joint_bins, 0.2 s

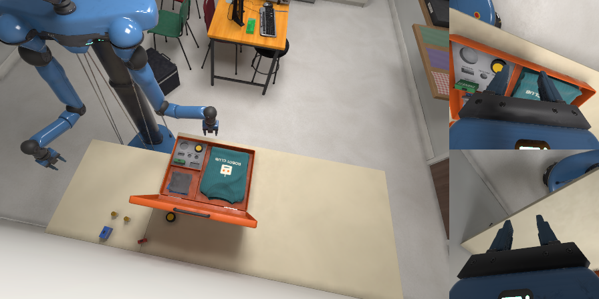R joints 17 0 111 0 -112 -77, 413 -319 139, 0 0 -100, -87 50 0, 50. L joints 72 3 110 0 -113 -72, 191 561 151, 0 1 -100, 0 100 1, 60. Torso joints 779. Base. Camera 893 580 1377, -43 5 -90, 1 100 5

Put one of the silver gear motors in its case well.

128 128 128 128 128 128 136 128 128 128 128 128 128 163 128 139 142 150
